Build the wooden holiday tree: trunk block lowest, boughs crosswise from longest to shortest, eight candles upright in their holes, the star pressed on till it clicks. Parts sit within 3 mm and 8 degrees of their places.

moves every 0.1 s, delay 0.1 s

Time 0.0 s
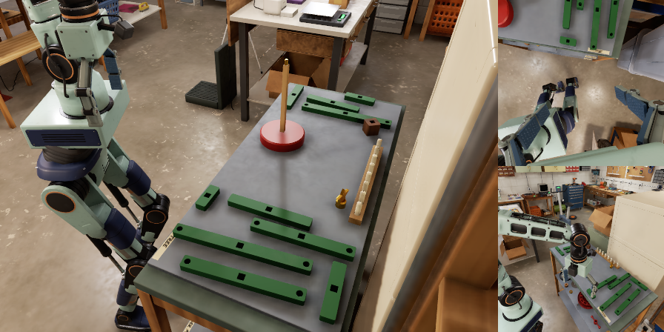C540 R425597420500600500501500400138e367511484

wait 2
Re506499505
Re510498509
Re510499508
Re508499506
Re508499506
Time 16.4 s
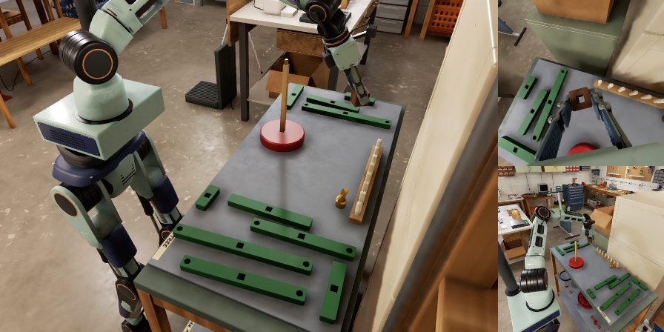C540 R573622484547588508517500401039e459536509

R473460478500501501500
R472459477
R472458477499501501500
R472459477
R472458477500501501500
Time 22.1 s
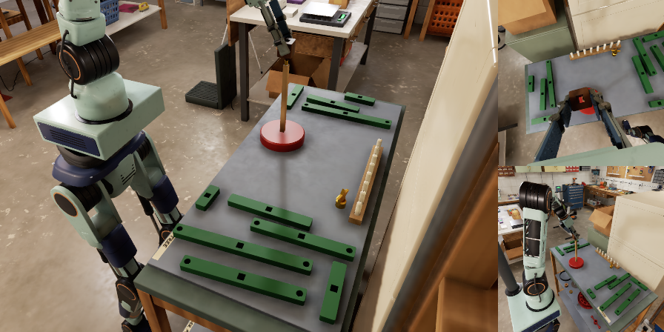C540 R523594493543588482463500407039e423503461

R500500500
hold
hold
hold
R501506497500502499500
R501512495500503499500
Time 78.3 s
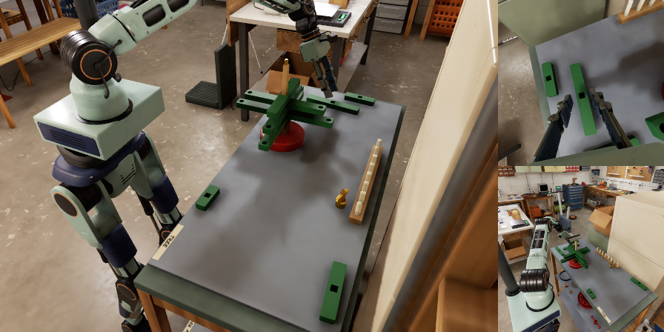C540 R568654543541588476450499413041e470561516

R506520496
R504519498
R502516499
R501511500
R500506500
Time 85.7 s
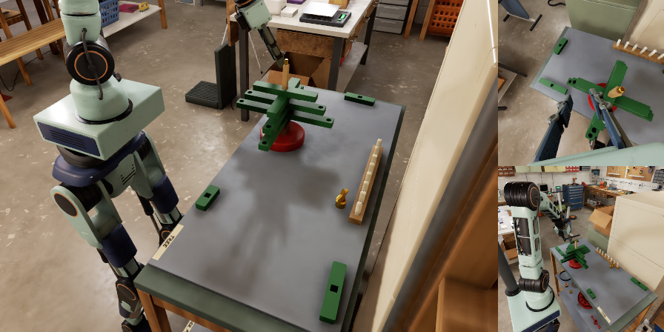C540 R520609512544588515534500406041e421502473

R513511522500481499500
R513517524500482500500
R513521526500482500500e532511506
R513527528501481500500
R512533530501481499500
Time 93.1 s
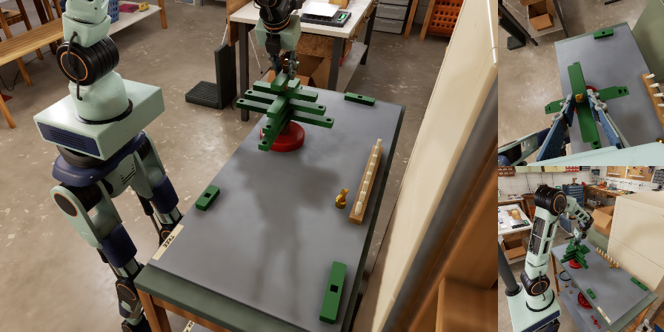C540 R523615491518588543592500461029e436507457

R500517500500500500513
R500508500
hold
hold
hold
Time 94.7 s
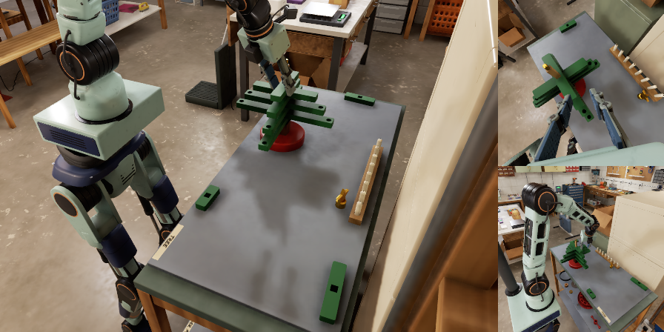C540 R519609463533589531568500427042e421502458

R495497467498519502500
R496498469498519502500
R497499472499519501500
R497498475499518501500
R497499477499518502500
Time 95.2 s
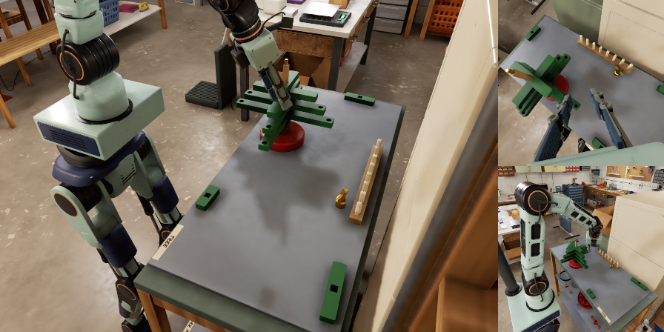C540 R516608447539591516538500408042e416501460

R498500478499519502500
R498501481500519501500
R498501482500519501500
R498502483499518501500
R499502485499518501500
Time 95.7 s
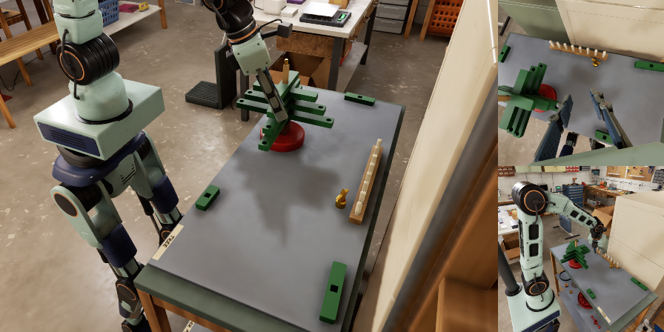C540 R515608435540592502504500400042e415501460

R498503487500519502500
R499503487500519502500
R500504488500519501500
R500504488500519501500
R501505488501519501500
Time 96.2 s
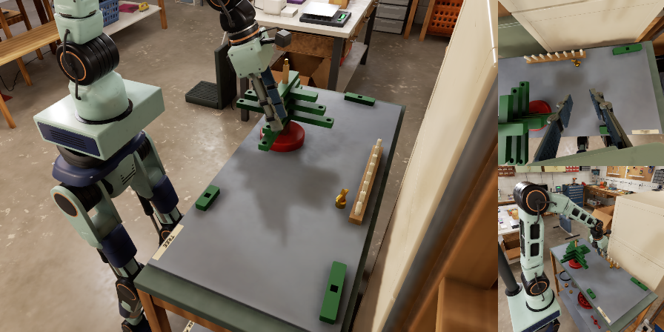C540 R515610428535593488469500405042e418501460

R502506486501519501500
R503507485501519501500
R504509484500519501500
R505510482500518501500
R506511481501518501500
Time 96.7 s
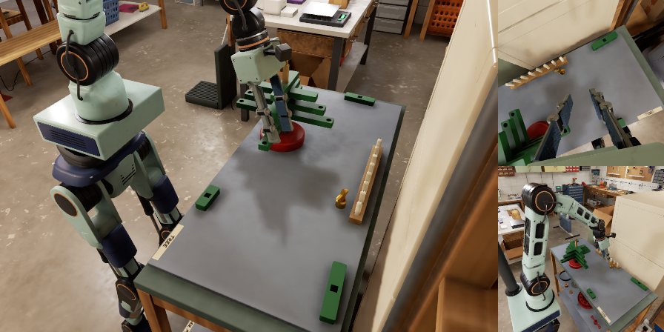C540 R516614420527594478438499422042e426504458

R507512479501519501500
R509513478501519501500
R510514476501519500500
R511515474501518500500
R513516472500518500500
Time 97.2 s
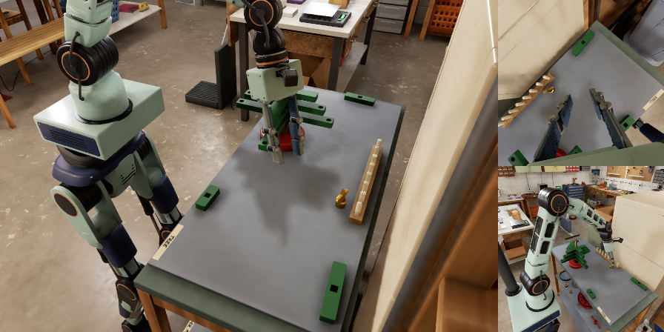C540 R521620408517595472414500448042e441509454

R514518470500519501500
R516520469501519500500
R516521468501518500500
R517522466501518500500
R519523465501519499500
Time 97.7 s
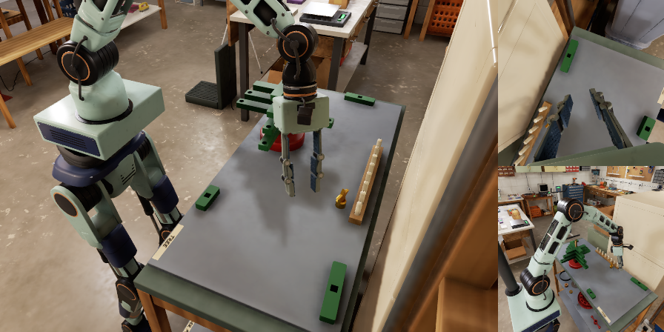C540 R529631391505595470402499481042e460524447

R519524464500518499500
R518524464500518499500
R518525464501518499500
R518525464501518499500
R516524468500516499500
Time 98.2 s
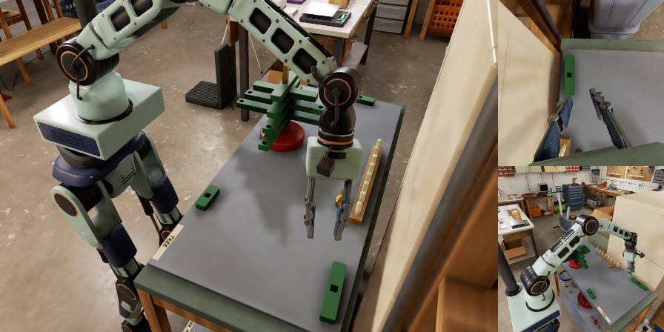C540 R539644372494596473401499516042e476548434

R514522473500513499500
R509517481500508499500
R505513488499504499500
R503506495499502499500
hold
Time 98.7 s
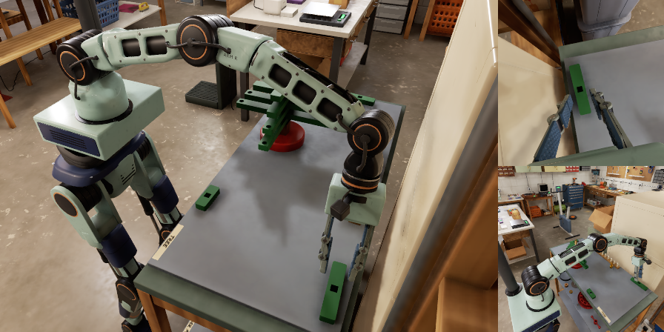C540 R544654361490596474406499534042e480567427

hold
hold
R501500500
hold
hold
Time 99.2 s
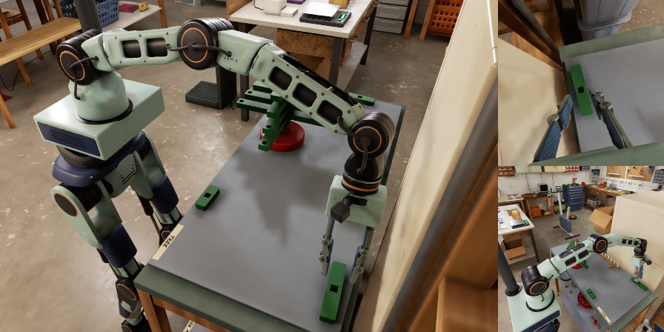C540 R545654361490596474406500534042e480567427

hold
R497506495
R495513491
R495519491
R498519494
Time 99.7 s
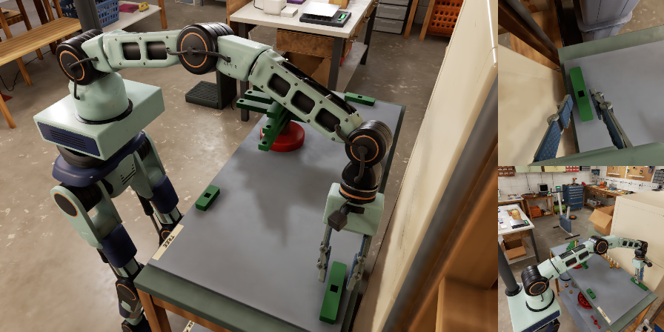C540 R543659358490596474406500534042e480569425

R499516497
R500512498
R500507499
hold
R500501500500501500490
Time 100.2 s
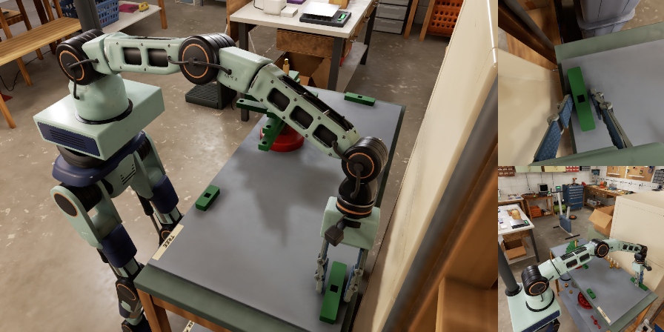C540 R543664357490596474406500534042e480573424

R500501500500501500490
R500501500500500500490
R500501500500500500487
hold
hold
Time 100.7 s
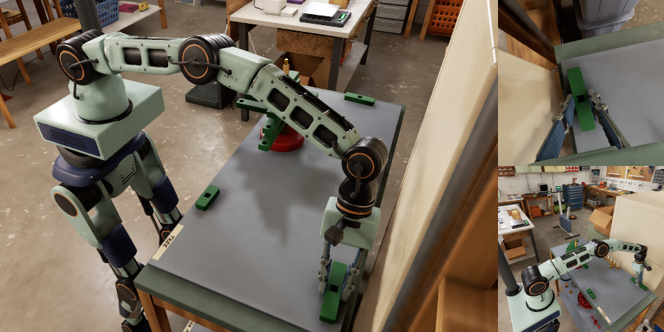C540 R543664357490596474406500535029e480573424

hold
hold
R500499500
R500492500
R500482502500499500500
R499473511500496500500
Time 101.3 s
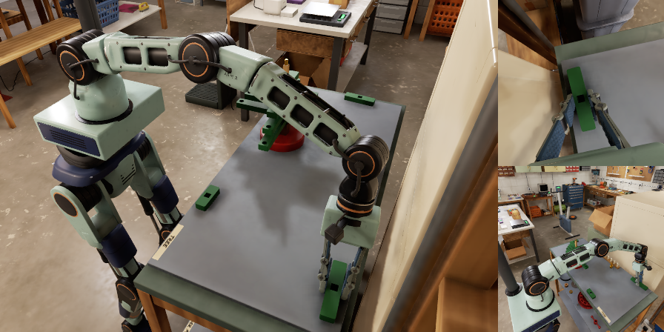C540 R543660358490596474406500534029e480570424

R496469524500492500500
R495466536500488500500
R493466542500486501500
R493467543500486501500
R493467545500486501500
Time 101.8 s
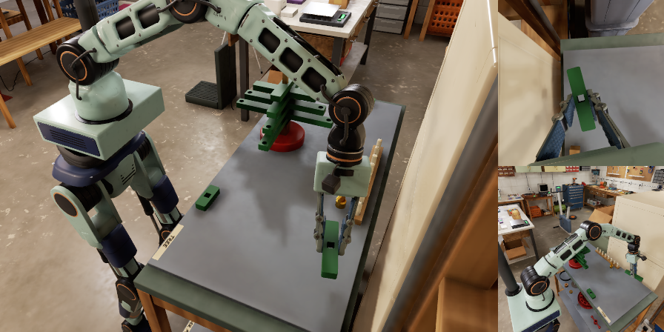C540 R540643376497596472401501513029e474542439

R492468546500485501500
R493470547501485501500
R492471547501485501500
R491471547501485501500
R491472548500484501500
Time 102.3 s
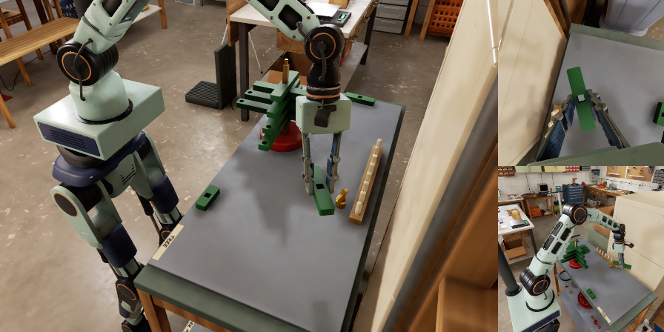C540 R535627401505596472401501484029e459522453

R492473548500484501500
R491475548501484501500
R491475549501484501500
R490476549500484501500
R491477550500484501500
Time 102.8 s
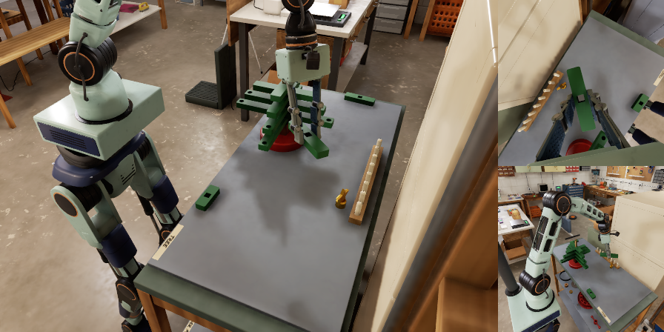C540 R530613428513596475411500455029e443510462

R492478550501484501500
R492478551501483501500
R492479552500483501500
R493481552500484500500
R495483553501484500500
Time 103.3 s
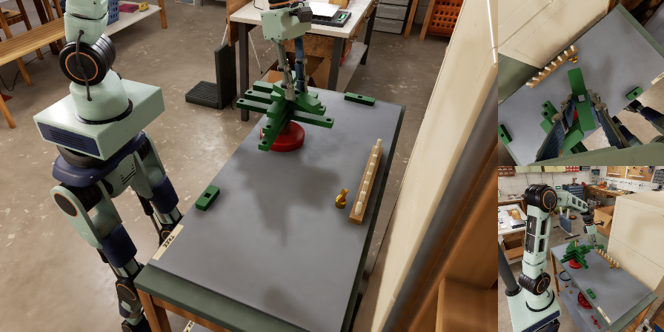C540 R526601456520596479429499429029e429504467

R495485553501484501500
R497487553500484501500
R497488552500485500500
R497491548501486500500
R497495540501488500500
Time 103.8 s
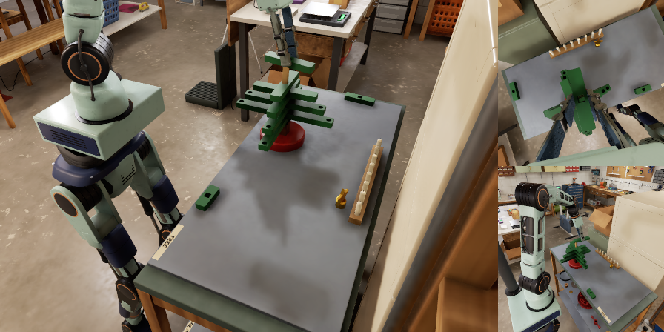C540 R523594484524596486452499412029e425503470

R499502527501492500500
R500506516500495500500
R500504506
R500501502
hold
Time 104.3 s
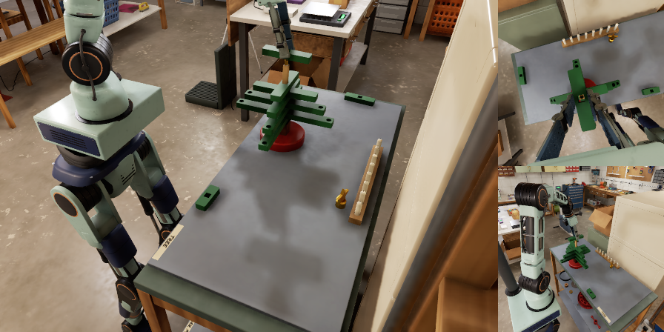C540 R523595492525596488460499408029e426503472

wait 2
R500504500500500498500
R499508500499500497500
R499512500499500497500
R500515500
R501519499
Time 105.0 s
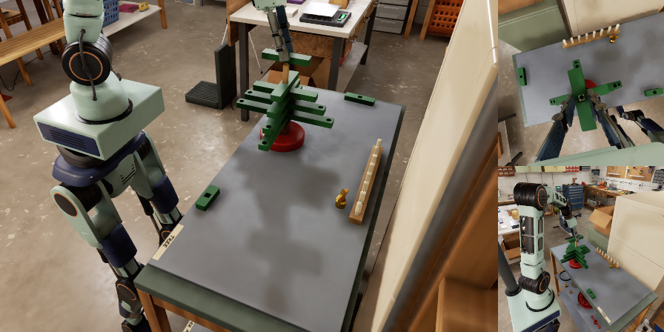C540 R523599492529595487460500408029e426503472

R500521499
R499524500
R500526500
R500521500
R500514500500500500512
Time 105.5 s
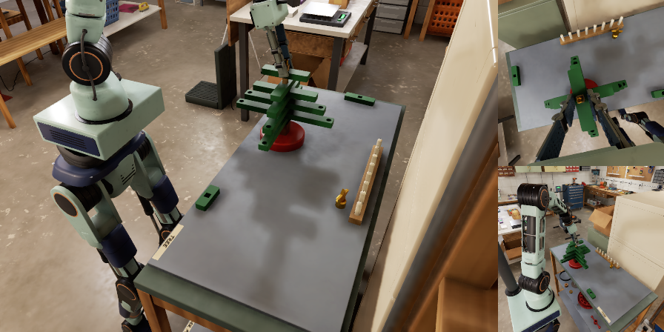C540 R523612492529595487460500408029e431505473

hold
R500502500
hold
hold
hold
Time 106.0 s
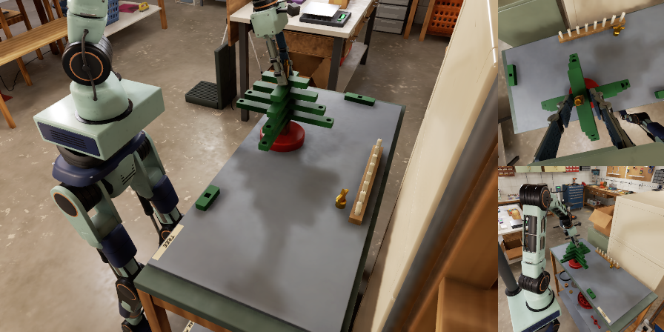C540 R523615492529595487460500408041e431505473

R496491502
R492482505
R485479513499501499500
R482482523499502498500
R493491534498502497500
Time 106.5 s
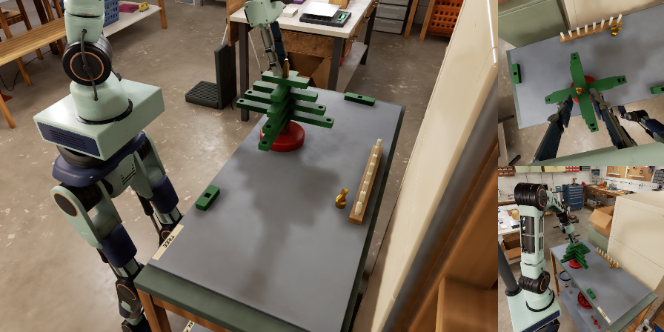C540 R518607497530594486459500409041e424503473

R509500540498502496500
R526508539498502497500
R536511534499501497500
R541514529499500497500
R541516525499500497500
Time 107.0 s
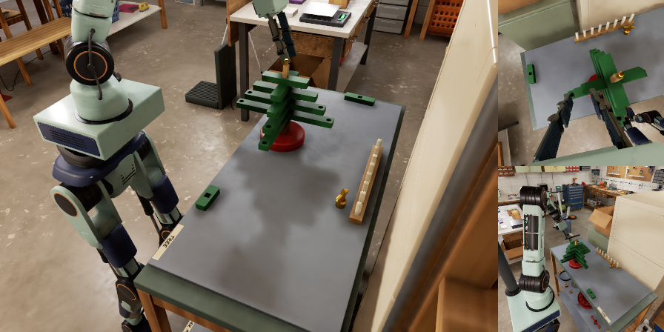C540 R531610517535592482456499410041e440510484

R542520523499501497500
R543523520500501497500
R543526516500500497500
R542529513500500497500
R541531510500500497500
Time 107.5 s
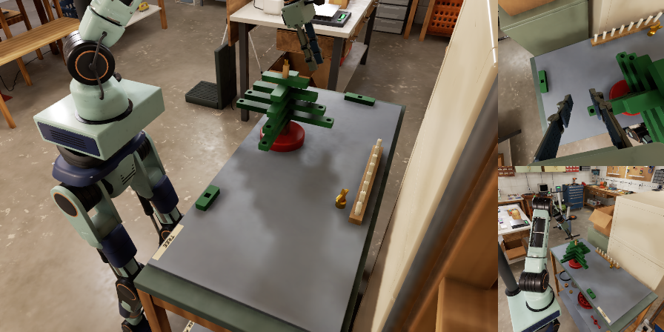C540 R553623527538590479455499411041e459527496

R540532507499500497500
R540533505
R539534506500500498500
R535530504500501497500
R529526503
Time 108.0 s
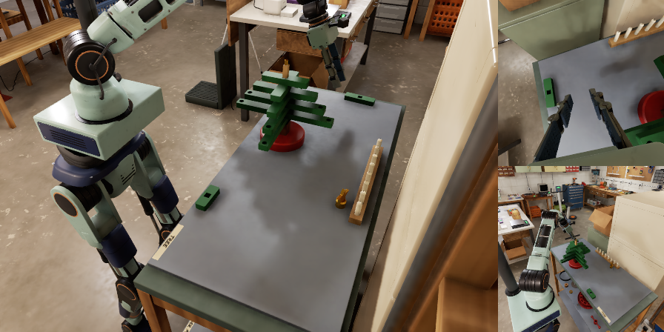C540 R574640531540589477453499412041e474551503

R522520503
R516515501
R508507500
R503502499
R501499500500500499500
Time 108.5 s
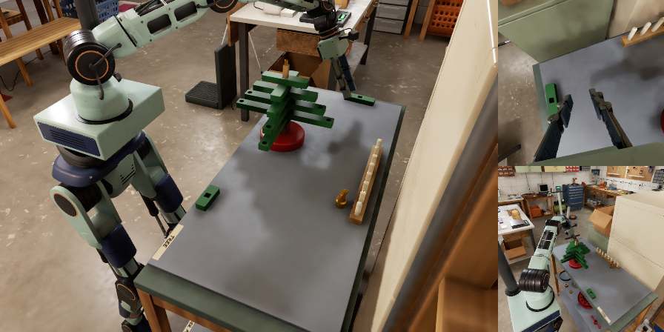C540 R581647532541588478453499412041e478563505

hold
hold
B500504500
B501512500
B502520499
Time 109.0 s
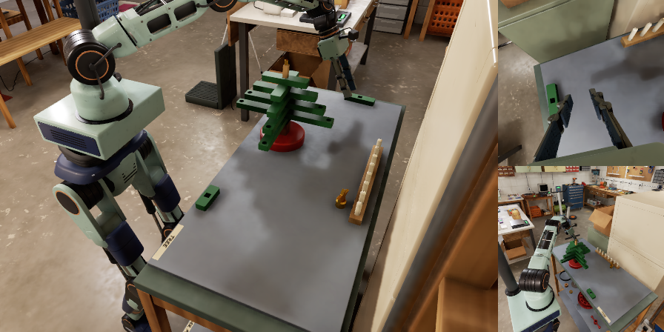C540 R582646533542588478453500412041e479562507

B503526498
B503529498
B503531498
B503531498
B503527499
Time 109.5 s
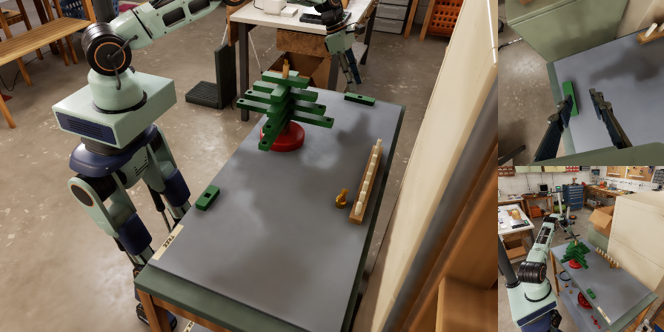C540 R590647546541588477452499412041e487562520

R500500499 B503522499
B502515499
hold
hold
hold
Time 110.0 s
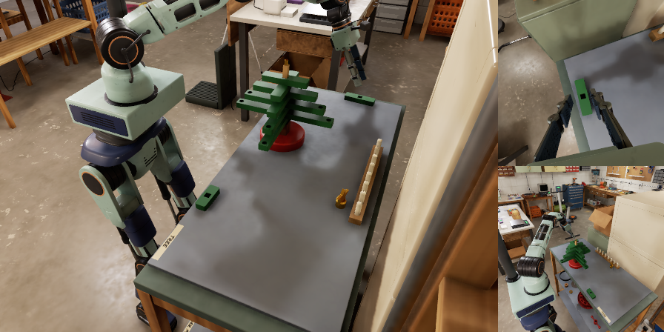C540 R594647551541588477452499412041e491563526

hold
hold
hold
R499507502
R499514504
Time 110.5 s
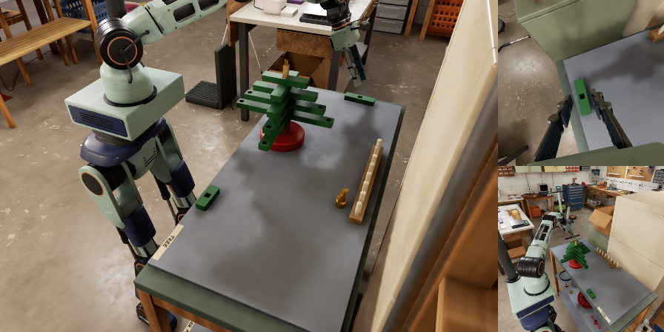C540 R593648551541588477452500412041e491563526

R500515503
R501511500
R501506499
R501503499
hold
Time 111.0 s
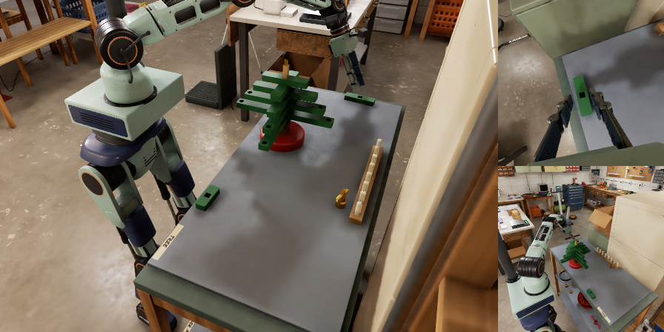C540 R594653552541588477452499412041e492566526

hold
hold
R503507498
R505515497
R505520496
R504519497
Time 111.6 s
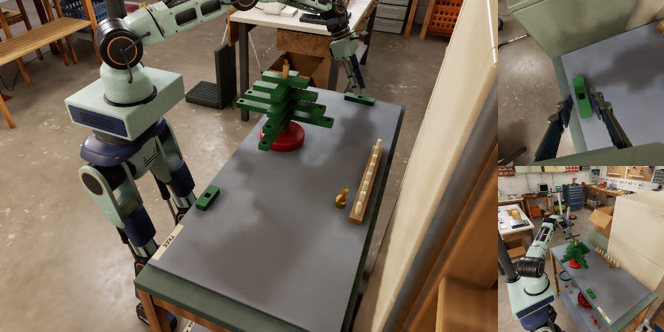C540 R595657551541588477452499412041e493571526

R503516499
R501513500
R500507501
hold
hold
